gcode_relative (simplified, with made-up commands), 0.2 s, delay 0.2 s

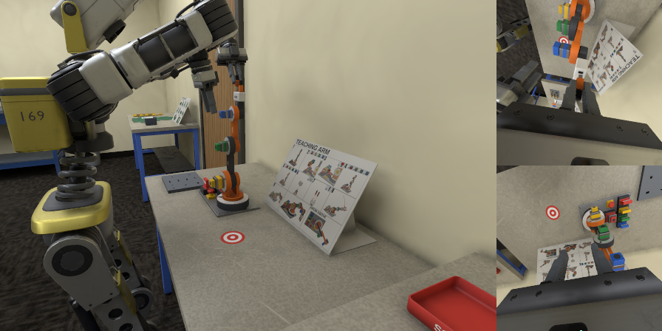R 383 70 1145, 20 -1 -98, 0 100 -1, 44. L 517 172 1234, 0 -50 -87, 100 0 0, 13. Base. Camera 114 -858 1242, 38 88 -29, 92 -40 -1

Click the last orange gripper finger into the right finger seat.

T2 G91 G1 X-0.1 Y-0.6 Z-2.8 A0.4 B-0.2 C0.0 S0.0
